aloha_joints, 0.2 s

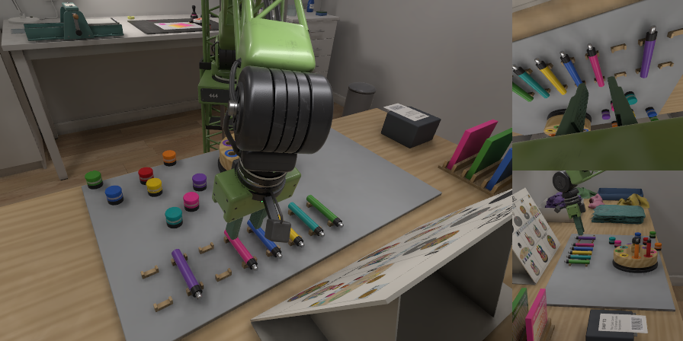R joints -7 56 60 -6 78 155, 1029 90 76, -22 -14 -96, 56 -83 -1, 34. Torso joints 575. Base. Camera 1386 93 442, -82 3 -57, -1 100 6
[-0.119, 0.969, 1.050, -0.111, 1.366, 2.704, 0.33, 0.575, 0.000, 0.000, 0.000]

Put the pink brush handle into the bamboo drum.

[-0.129, 1.013, 1.004, -0.134, 1.402, 2.734, 0.33, 0.575, 0.000, 0.000, 0.000]
